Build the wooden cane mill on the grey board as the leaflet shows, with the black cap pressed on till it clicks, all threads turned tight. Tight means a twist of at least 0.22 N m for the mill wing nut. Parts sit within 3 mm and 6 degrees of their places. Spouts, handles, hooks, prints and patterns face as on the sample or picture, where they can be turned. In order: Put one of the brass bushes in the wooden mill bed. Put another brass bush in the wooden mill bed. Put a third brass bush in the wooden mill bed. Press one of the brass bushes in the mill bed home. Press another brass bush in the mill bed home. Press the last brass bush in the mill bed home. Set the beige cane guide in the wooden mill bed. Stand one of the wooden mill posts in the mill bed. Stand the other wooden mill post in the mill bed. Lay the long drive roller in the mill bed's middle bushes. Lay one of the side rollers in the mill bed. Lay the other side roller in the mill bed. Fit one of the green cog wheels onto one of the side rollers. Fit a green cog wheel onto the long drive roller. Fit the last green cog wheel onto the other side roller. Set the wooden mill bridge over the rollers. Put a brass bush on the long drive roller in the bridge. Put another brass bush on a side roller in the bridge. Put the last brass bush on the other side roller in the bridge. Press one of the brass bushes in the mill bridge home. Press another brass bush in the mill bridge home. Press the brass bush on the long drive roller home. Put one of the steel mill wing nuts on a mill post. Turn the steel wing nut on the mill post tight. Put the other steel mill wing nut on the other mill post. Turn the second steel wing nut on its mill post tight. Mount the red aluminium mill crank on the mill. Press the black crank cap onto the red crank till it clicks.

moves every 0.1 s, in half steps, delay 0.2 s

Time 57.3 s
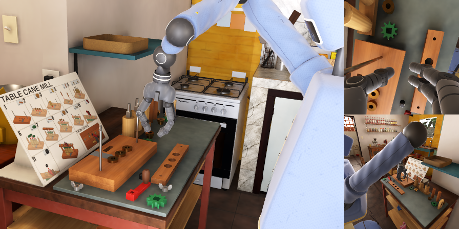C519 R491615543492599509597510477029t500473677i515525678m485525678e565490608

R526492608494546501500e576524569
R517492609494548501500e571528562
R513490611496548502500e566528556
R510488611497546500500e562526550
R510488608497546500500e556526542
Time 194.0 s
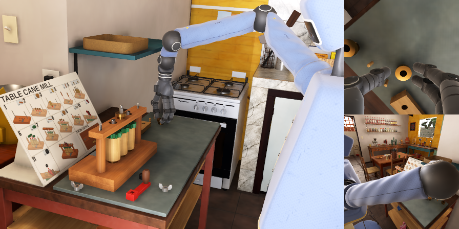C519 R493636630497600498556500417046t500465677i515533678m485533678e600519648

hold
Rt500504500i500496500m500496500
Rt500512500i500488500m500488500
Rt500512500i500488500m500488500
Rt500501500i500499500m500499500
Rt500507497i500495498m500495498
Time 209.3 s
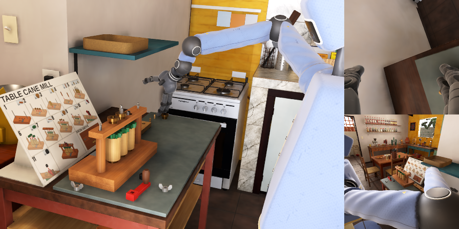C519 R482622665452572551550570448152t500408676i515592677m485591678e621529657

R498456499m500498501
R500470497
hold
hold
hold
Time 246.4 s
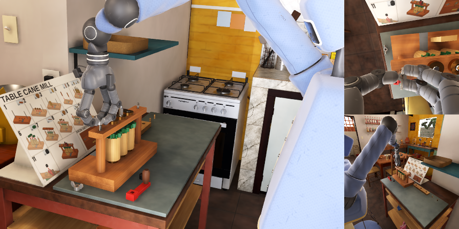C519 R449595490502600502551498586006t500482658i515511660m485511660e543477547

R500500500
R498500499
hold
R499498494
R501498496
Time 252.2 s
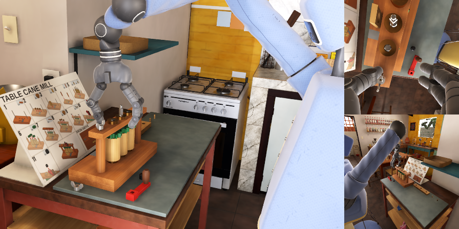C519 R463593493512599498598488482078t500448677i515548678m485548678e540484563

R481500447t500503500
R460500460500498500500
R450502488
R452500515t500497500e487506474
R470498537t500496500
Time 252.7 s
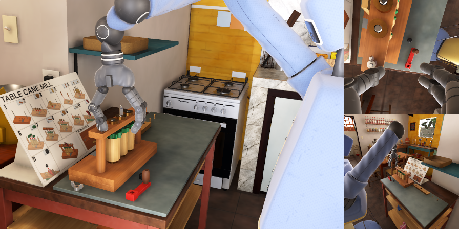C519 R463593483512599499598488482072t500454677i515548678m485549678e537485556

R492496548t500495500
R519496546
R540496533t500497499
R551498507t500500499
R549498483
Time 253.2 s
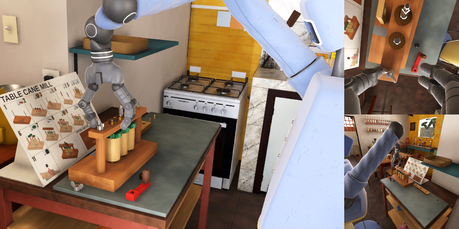C519 R457593492512599499598488483078t500448677i515548678m485549678e538485558

R533498460t500504500
R511498448t500505500
R486500445t500504500
R463500457e476506447
R451500484t500500501
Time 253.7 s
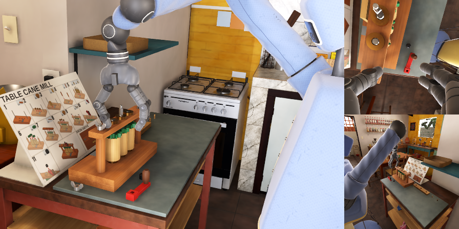C519 R467593488511599499598489481076t500450676i515548678m485549678e540484562

R452500512t500497501
R467500538t500496501
R487498548t500496501
R516496544t500496500
R539496534
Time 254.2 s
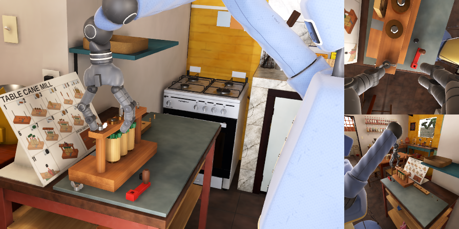C519 R456593486512599499598488482074t500452677i515548678m485549678e536485553

R551496510
R550496486
R535498464t500503500
R516498449t500504500
R488500444t500504500e481504457
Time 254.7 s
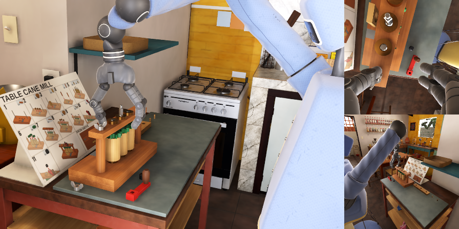C519 R465593492511599499598489482080t500446677i515548678m485549678e541484564

R465500454
R453500482
R450500508t500498500
R465500534t500497500
R485498547t500496500
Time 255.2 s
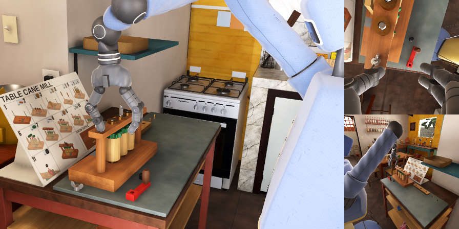C519 R461593483512599499598488482073t500453677i515548678m485549678e537484554

R514498547t500496500
R535496536t500497500
R548496513
R552496490
R538498466t500503500
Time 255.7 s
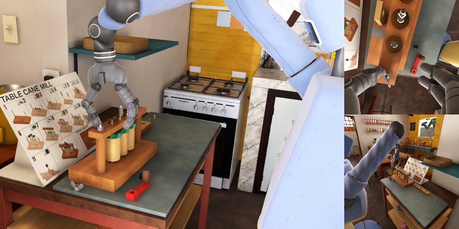C519 R459593493512599499598488483078t500448677i515548678m485549678e539484560

R517498450t500504500
R491500447t500504500e481504459
R468502454e477506448
R454500478
R449500503
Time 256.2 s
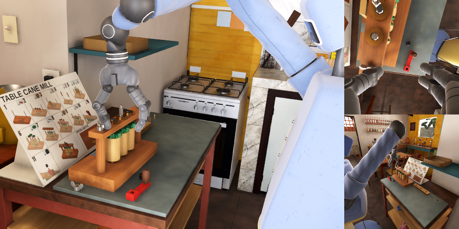C519 R466593486511599499598489481075t500451676i515548678m485549678e540484559

R461500530t500497500
R479498542t500496501
R489490530
R492482507t500497500
R495474493
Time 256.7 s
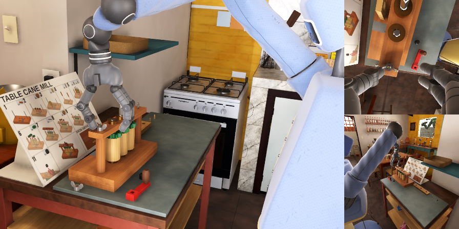C519 R455593488512599499598488482075t500451677i515548678m485549678e537485554

R497470495t500500499
R500478497t500501500
hold
R501498498
hold
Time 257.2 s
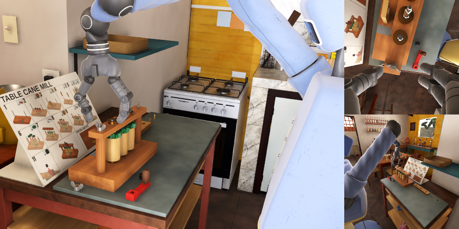C519 R453588489512599499598488482077t500449676i515548678m485549678e538483551

R501498498500498500500t500504497i500496496m500496497
R498500499499486502500t500510490i500488484m500488485
R493500499498470506500t500512484i500487482m500486483
R492500501498456506500t500512485i500489487m500489487
R490500502497448507500t500508491i500490495m500490495
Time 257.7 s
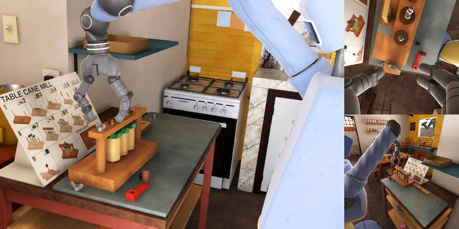C519 R453588489511599499598488487065t500455673i515542673m485542673e539482551

R487502503497446507500t500505497i500490499m500490499
R489502504498444509500t500503500i500488500m500488500
R490506502499446507500t500504500i500495500m500495500
R492508504499450507500t500506500i500495500m500495500e512486492
R493508502499458507500t500507500
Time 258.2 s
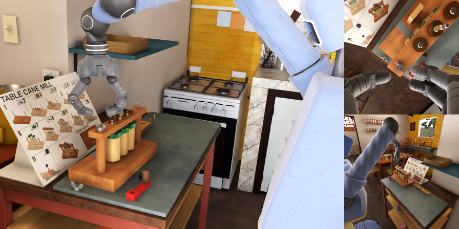C519 R449589490505600500594495535033t500468658i515524660m485524660e542478548

R497506503499470504500
R499502502500484503500t500504500
Rt500504500
R501498498t500501499i500498499m500498499
Rt500503497i500496498m500495498
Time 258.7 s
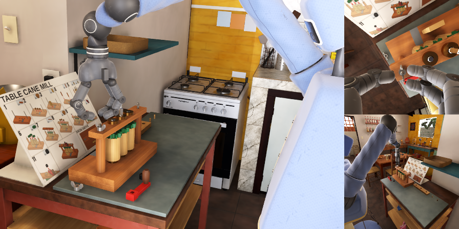C519 R448591491501600501577499564020t500476659i515519660m485519660e545476547

Rt500501500i500499500m500499500
Rt500504499i500498499m500498499
R501506498500504500500t500500501i500502501m500502501
R503522500500510500500t500500501m500502501
R503530500498514499500
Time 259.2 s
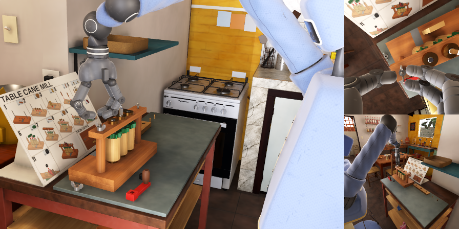C519 R448591491501600501577499564014t500480657i515517659m485517659e545475547

R503530500498516499500
R503522500500530500500
R506508499502554501500
R507502501502570501500
R508500499500574500500
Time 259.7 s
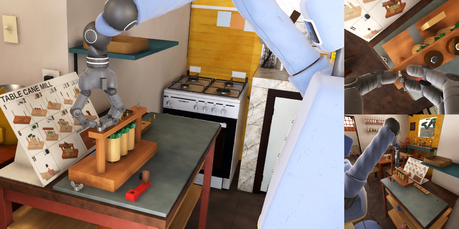C519 R448598492501600500587499550016t500480658i515518660m485518660e540480551

R507500498500576500500e483526525
R507498498501576498500
R507498498501574498500
R505498497500576500500m500499499
R505498497500566500500
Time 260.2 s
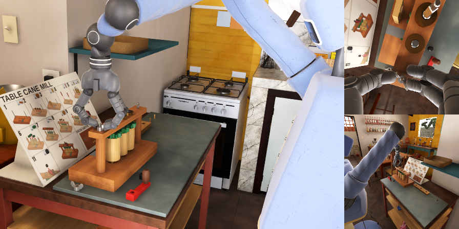C519 R449598492501600500598499482017t500479659i515519660m485520661e537487559

R505500497501548498500m500498499
R504500495501534498500m500497499e493510499
R504498495502532501500
R504498495502532501500m500496499e496504499
R504500495500532500500e502494491
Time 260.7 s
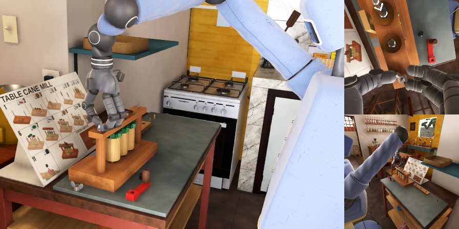C519 R451599492501600500575499434018t500479659i515519660m485521661e533492564

R504498495500532500500t500502499m500496498e503492490
R504498495500532500500t500503499m500495498
R501500496500528500500
R503500497500520500500t500504499m500495498
R503498497500514500500t500504499
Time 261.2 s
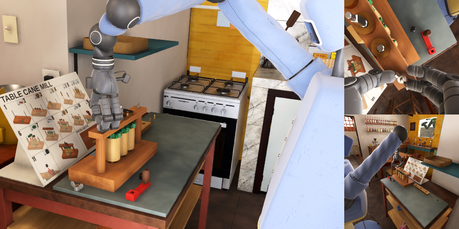C519 R451598491501600500553500415019t500478659i515519660m485520661e534491563

R501498496500512500500t500505499m500494498
R501500496500512500500t500505498
R503500497500512500500
R503500497500512500500t500505498m500493497e497502497
R500498497500498500500t500506498e498502499
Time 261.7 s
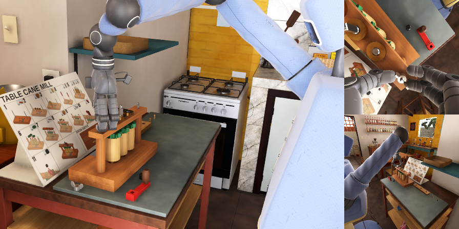C519 R451598491501600500541500409019t500478659i515519660m485520661e533493564

Re496506502
Rm500493497
Rm500492496
Rt500506497
R503498497500498500500t500500498i500506501m500498497
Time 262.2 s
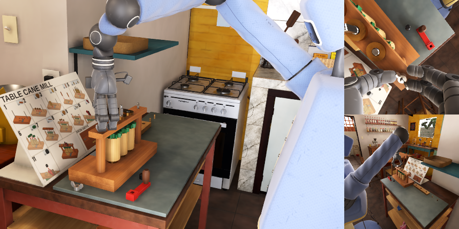C519 R451598491501600500541499409018t500479659i515519660m485520661e533493564

R501498498500484500500t500490500i500514501m500508497
R498492499503476500500t500483504i500521510m500519508
R498476499503484500500t500475515i500522517m500526519
R498464493500492500500t500480516m500519516
R488464480497490500500t500489511i500508507
R470474463497482500500m500502503
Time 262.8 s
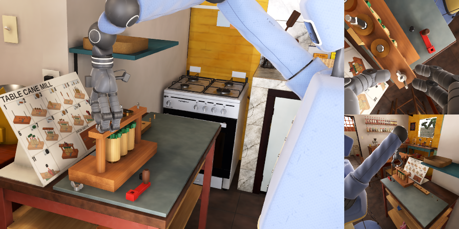C519 R451596491501600501552500415054t500462665i515540670m485538669e534490562

R454506445497468500500i500501501
R446536433496458502500e462524436
R450564444495454503500e460536457
R457582460492450504500e459546480
R463592473491450505500
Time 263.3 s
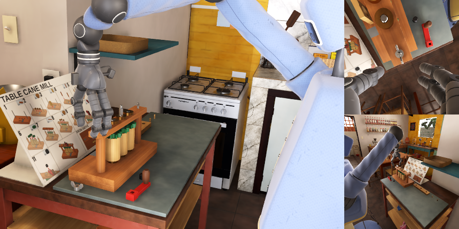C519 R442595480502600498571497429074t500451676i515548678m485547678e530491549

R466592478491450508500
R476584488491450508500
R484572500491452508500
R492558507494464508500
R498544509495480506500
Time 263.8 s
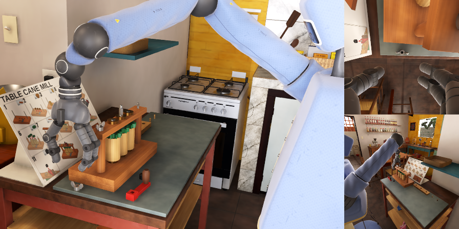C519 R431619473501600491595496470074t500451676i515548678m485547678e520503545

R502524504497490503500
hold
hold
hold
hold
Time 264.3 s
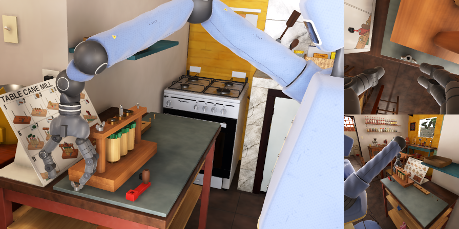C519 R430629474500599487599499489074t500451676i515548678m485547678e518508549

hold
R502498501
hold
R503496500
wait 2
R503518497497498500500
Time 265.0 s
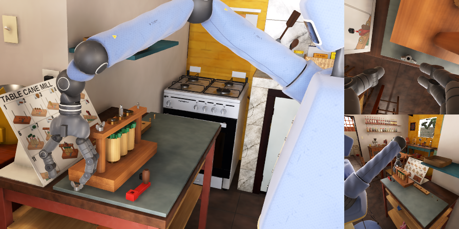C519 R430629474499599487599499489074t500451676i515548678m485547678e518508549

R503536497497494500500
R501540498
R500528497
R497516495
R490504497
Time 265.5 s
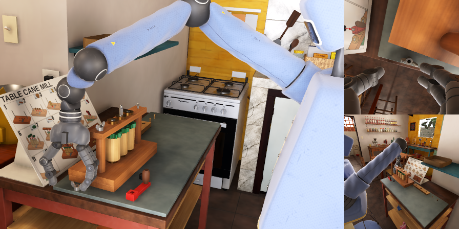C519 R430635474500599486600499492074t500451676i515548678m485547678e516512551

R484498497
R483496496
R483496496
R480496499e494506482
R480498499
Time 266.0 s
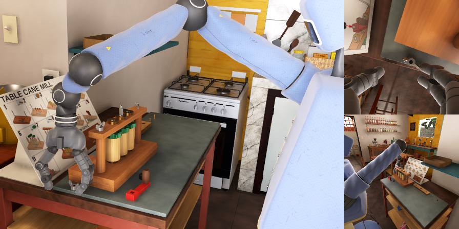C519 R426638473500599486600499491074t500451676i515548678m485547678e514514547

R481498498
R483498499
R483496502
R483498502
R483498502
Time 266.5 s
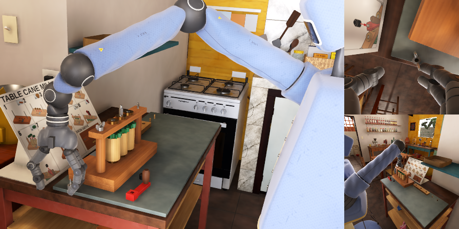C519 R421638473500599486600499491074t500451676i515548678m485547678e513516544

R483498502
R485498503
R490498502
R499496502
R503488500
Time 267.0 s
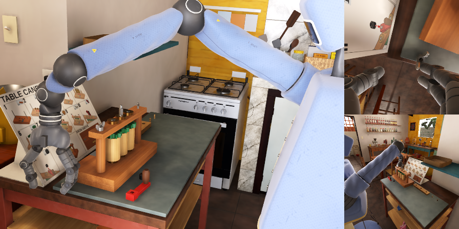C519 R416638473500599486600499491074t500451676i515548678m485547678e511518540

R506480499
R507474498
R510468498
R520464498
R530464498
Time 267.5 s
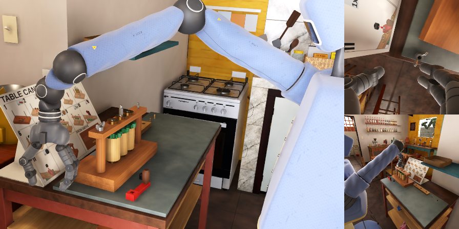C519 R416635473500599486600499491074t500451676i515548678m485547678e512516541

R522478498
R510490498
R501498498500500500500
R500498500
R502498501500502500500t500505494i500496496m500496494
